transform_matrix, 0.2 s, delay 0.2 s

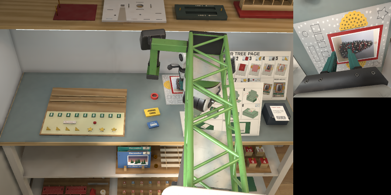R 900 32 840, -1 0 -100, 99 17 -1, 36. Base. Camera -677 146 2225, 72 5 -69, 10 -99 3
matrix: -0.165 0.986 -0.006 0.900 0.986 0.165 -0.001 0.032 0.000 -0.006 -1.000 0.840; gripper: 0.036
base: 0.000 0.000 0.000

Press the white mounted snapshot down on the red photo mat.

matrix: -0.166 0.986 -0.007 0.945 0.986 0.166 -0.001 0.041 0.000 -0.007 -1.000 0.844
